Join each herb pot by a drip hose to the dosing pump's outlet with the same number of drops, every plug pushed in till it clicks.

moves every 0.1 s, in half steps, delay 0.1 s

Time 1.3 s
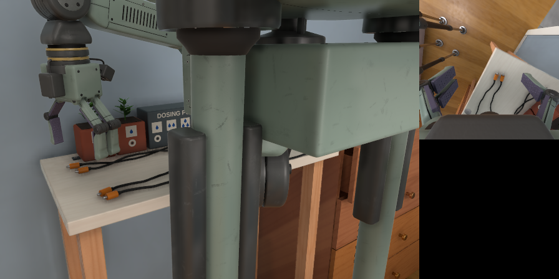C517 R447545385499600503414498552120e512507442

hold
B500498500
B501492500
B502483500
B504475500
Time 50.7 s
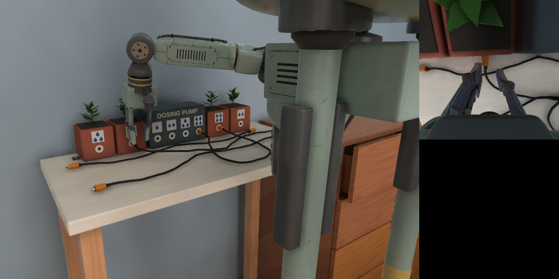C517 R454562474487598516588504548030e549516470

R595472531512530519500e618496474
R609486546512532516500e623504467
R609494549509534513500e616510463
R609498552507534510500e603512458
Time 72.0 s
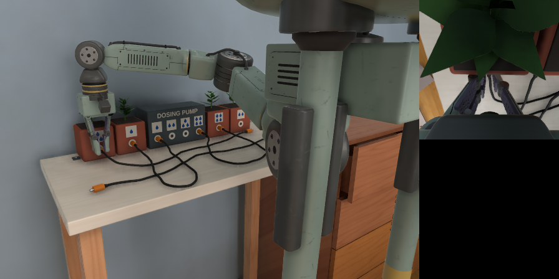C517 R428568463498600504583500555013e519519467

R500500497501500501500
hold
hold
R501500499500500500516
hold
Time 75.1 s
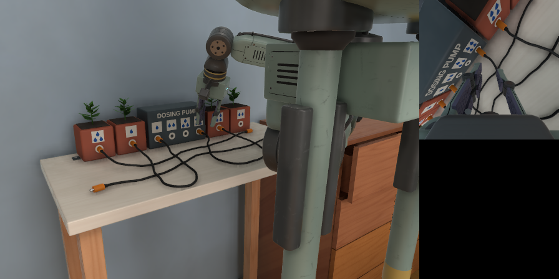C517 R503557496485591538591527469030e598523454

R588506576490534504500e526502478
R588508576487534507500e522514485
R585514576484534509500e513518493
R580518576481532512500e506520500
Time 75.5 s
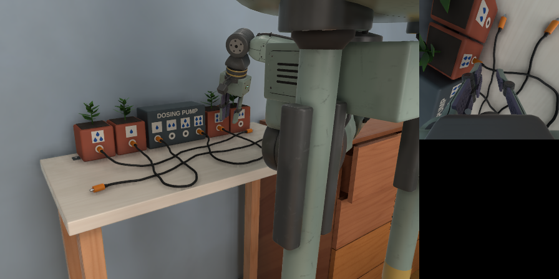C517 R522558512491594534579527446030e604524449

R563524567483528514500
R548530557484522512500
R528526539488516508500
R516518526491510505500
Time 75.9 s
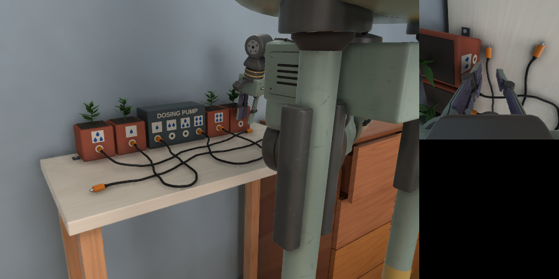C517 R536563526488597523564525428030e604529450

R507510513
hold
hold
hold
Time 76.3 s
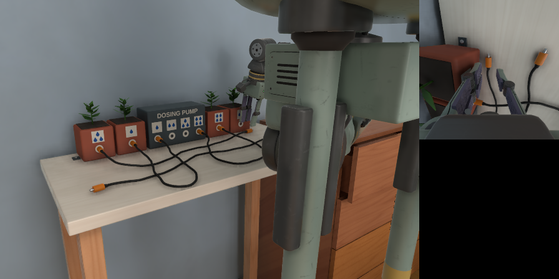C517 R538566530486597520560524424030e603531452

R499508501500500500491
R496520504500502500500
R494530505
R493532507e498512504
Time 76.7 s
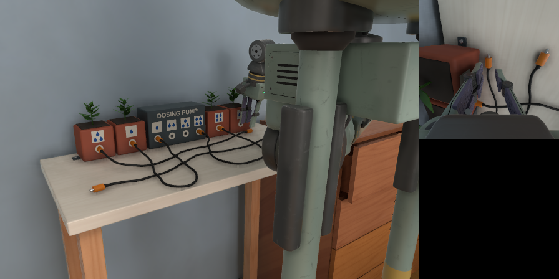C517 R538568530486597520560524424022e603532452

R494528505e500506500
R496520504e501504499
R500512503e501506499
R500506503e500508503
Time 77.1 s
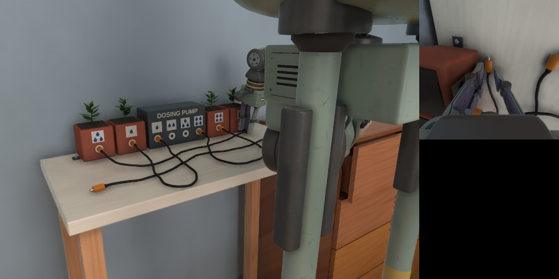C517 R536574531487597520560524423021e603534452

Re501502499
hold
hold
R500498500500502500479
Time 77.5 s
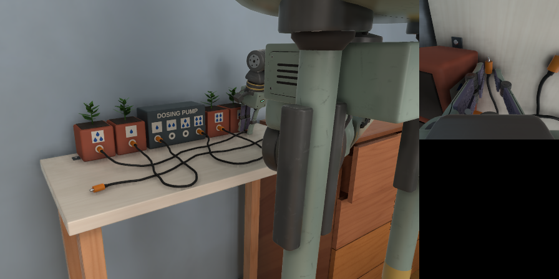C517 R536574531487597520560524423021e603534452

hold
hold
hold
hold
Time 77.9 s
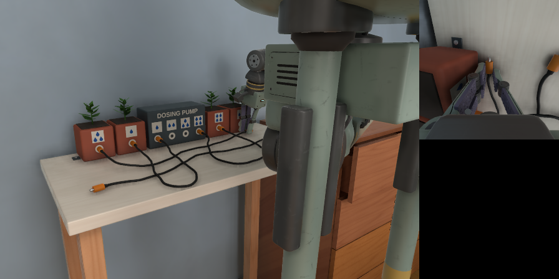C517 R536574531487597520559524423014e603534452

hold
hold
hold
R502496493504496499500
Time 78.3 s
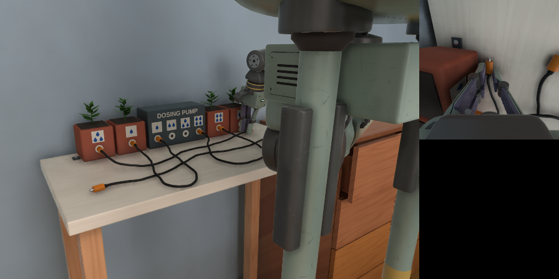C517 R536574531487597520559524423013e603534452

R503492486509492495500
R505486476512486492500
R508480468513482488500
R510476458516478485500
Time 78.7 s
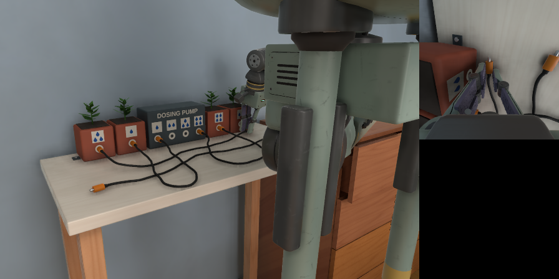C517 R537573529489596524564526427013e605533450

R511472451518474481500
R510470447515470481500
R507466444515468481500e527472461
R498466442510468482500
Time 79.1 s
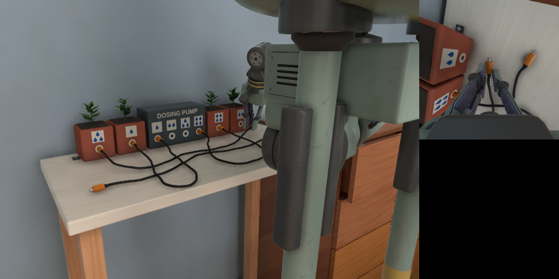C517 R539567519495594535579525444013e611530443

R485468440509466483500
R465472448506464486500
R448476456505462487500e487478507
R432486468502462490500e475480523
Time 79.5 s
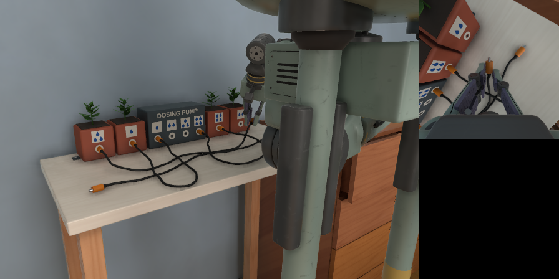C517 R536560507497591541592519467013e615525438

R424492475502462490500
R421496478500462492500
R424500478499462493500
R424504475496460493500e461494537
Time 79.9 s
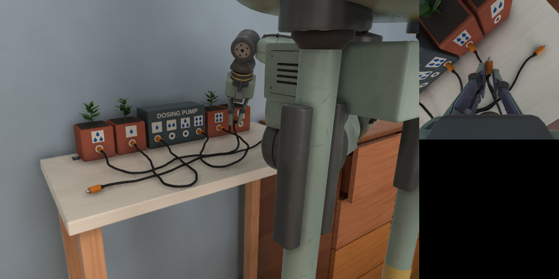C517 R522558502493591541599511493013e609522443

R427508475495460491500
R432510474490462490500
R434512474488464490500
R437514477483466488500
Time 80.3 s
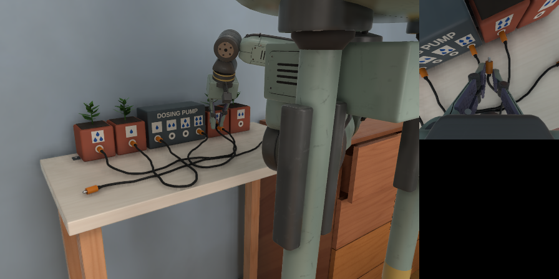C517 R507560496488593535598505520013e600521451

R443516483482470487500e439496541
R448520491479472487500e435496539
R458524501476472487500
R470524512478476488500
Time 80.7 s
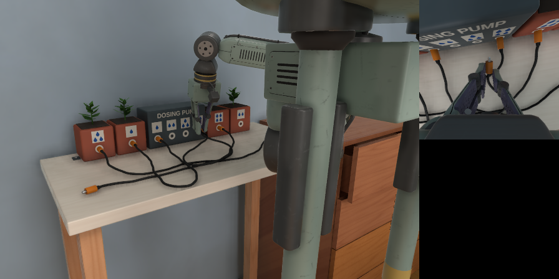C517 R495563493491598520591500541013e587520460

R480522516481482488500
R488514514488488493500
R494510508492492494500
R498504504496496498500
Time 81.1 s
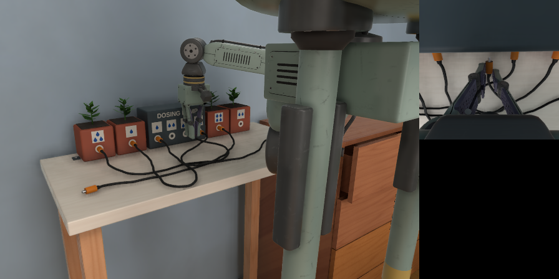C517 R490567495497600505584500554013e577523466

hold
R500500500
hold
R499500501
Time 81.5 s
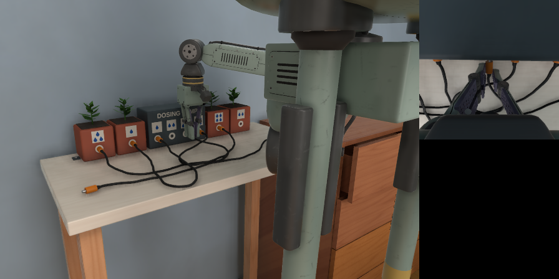C517 R490568496497600503583501555013e576524466

R497500506
R494500511500500497500
R493502512
R491502511501500499500
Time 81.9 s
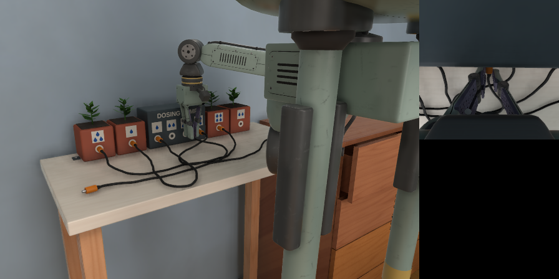C517 R489568497498600503583500555013e575524467

R495500510503500503500
R494500508
R494500508501500501500
R493502510
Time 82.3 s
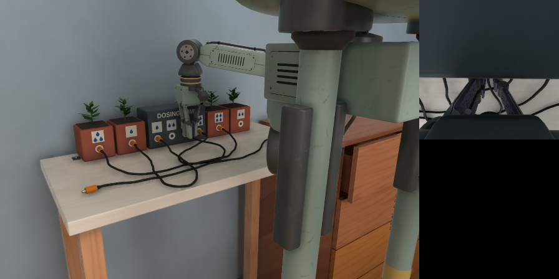C517 R488568499498600504583500555013e573524467

R493500512
R491500514503500503500e494492500
R488500517506500503500e499494499
R488502519
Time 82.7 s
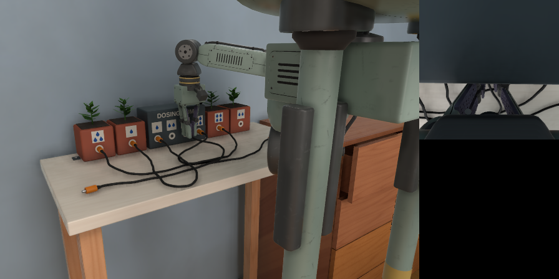C517 R487568500498600503583500555013e572523468

R485502522507500504500
R484502524
R487502521
hold
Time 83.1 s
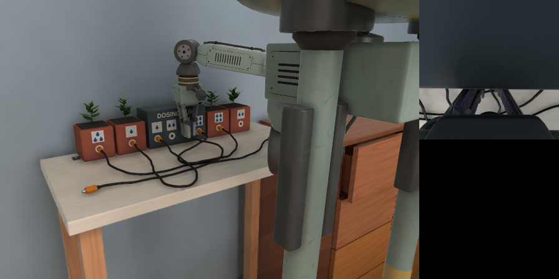C517 R487568501499600503583499556013e571523468

hold
R494502508506502503500
R500502500504500502500
R501502499501500501500
hold
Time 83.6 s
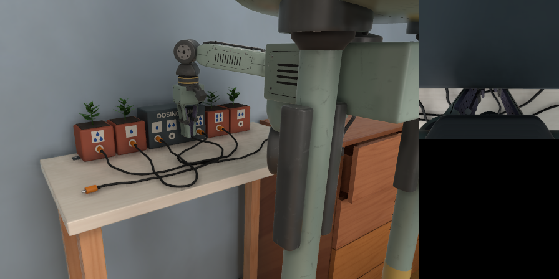C517 R487568501498600504583499556013e571523468

hold
R500500497500500500516
hold
hold
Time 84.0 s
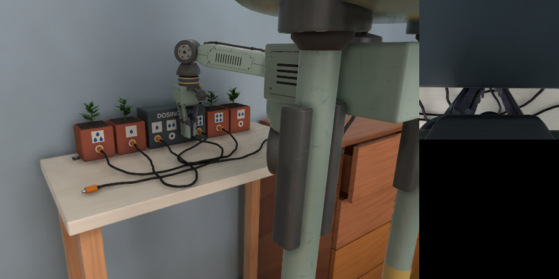C517 R487568500498600504583499556019e572523468

hold
hold
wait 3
R503496500504504502500
R506488497510506505500
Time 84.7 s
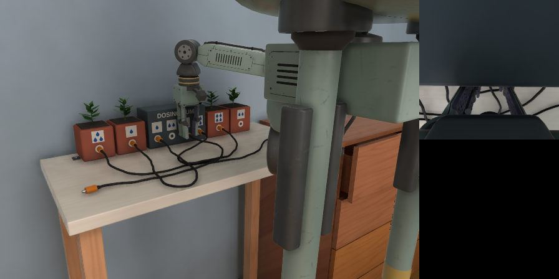C517 R487568500498600504583499556029e572523468

R510480493515512508500
R514474489518516510500
R523468489521520513500e552478471
R533466491522524515500
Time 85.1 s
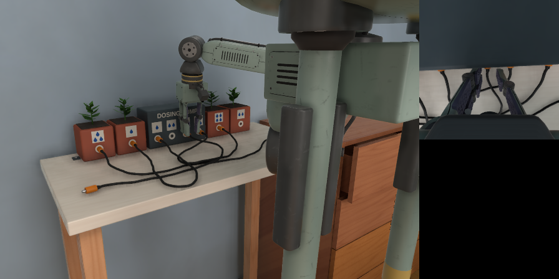C517 R489564499494599514587499549029e578522465

R545468496522526515500
R552476503518528513500
R559484510515530513500
R566490515512534513500e561500457
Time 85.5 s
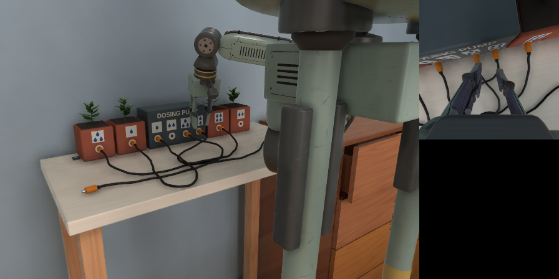C517 R497558498488594531595502532029e590519457

R573494519510536510500
R573496519505536509500
R579500519501536510500
R577502518498536510500e541506462
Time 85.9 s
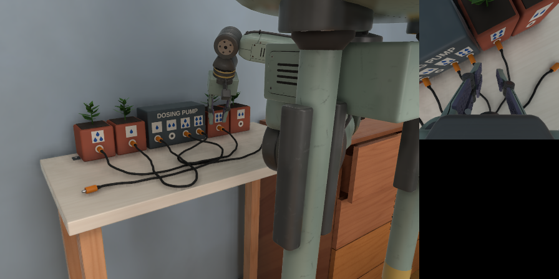C517 R513556502490591541599509505029e604520447

R577502518496538507500
R576504517494538505500
R575508515491536505500
R572510512489534502500e519500477
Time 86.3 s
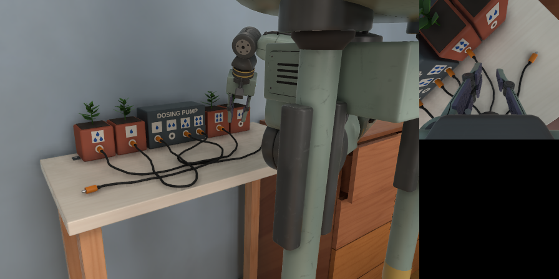C517 R527557505494591540597514482029e610521442

R568512511484534501500e510494485
R563516509480532499500e506496492
R558522506477530499500
R551524504477528499500
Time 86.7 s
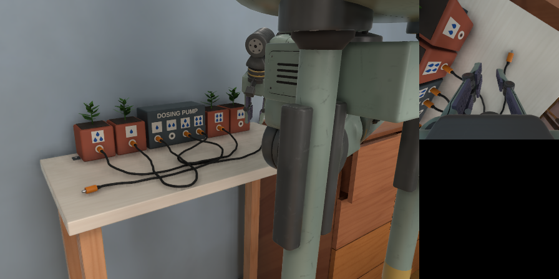C517 R543560508502596529589511455029e613521438

R542524504479526498500
R532522502480520497500
R523516501484514498500
R514510500490510498500
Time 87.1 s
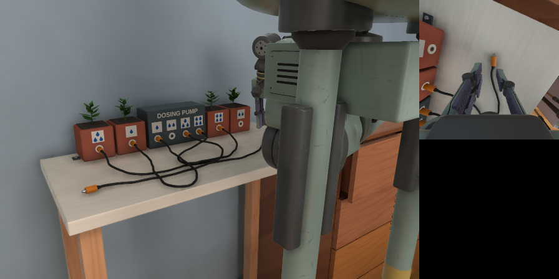C517 R551565509507599513580502440029e612522440

hold
R501502501
R500500500500500500500
R500500500
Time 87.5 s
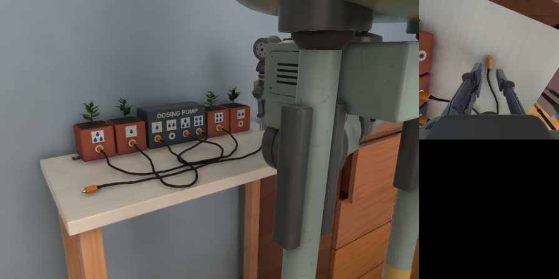C517 R552566509508599510578500437029e611522441

hold
R500510500e500496497
R499520501
R499530501
R500534500
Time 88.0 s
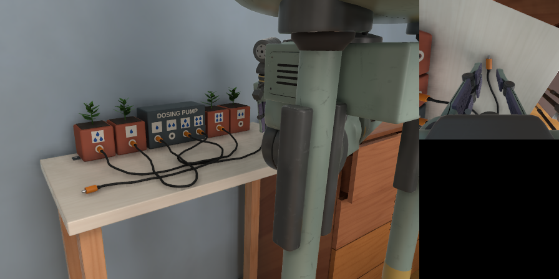C517 R552568509508599510578500437029e611523441

R500530500
R500522500499500501500
R500514500
R501508501
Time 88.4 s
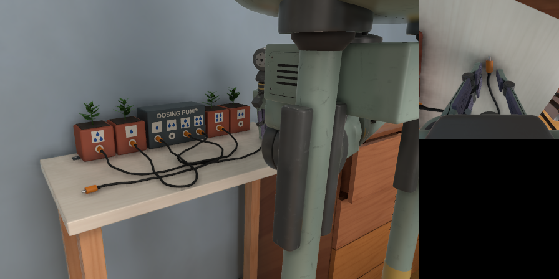C517 R552574509508599510578500437029e612526441

hold
hold
R500500500500500500471
hold
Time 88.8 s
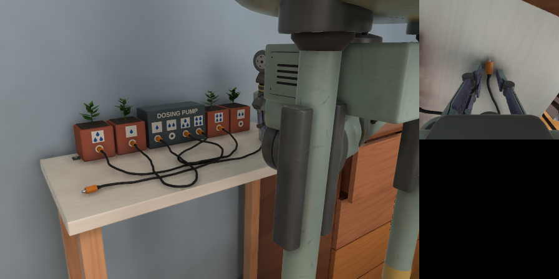C517 R552575509507599509578500437029e612526441

hold
hold
hold
hold
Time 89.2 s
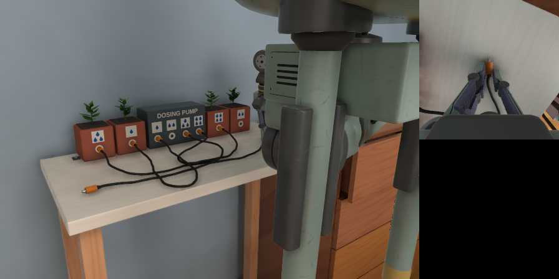C517 R552575509507599509578500437014e612526441

hold
hold
hold
hold
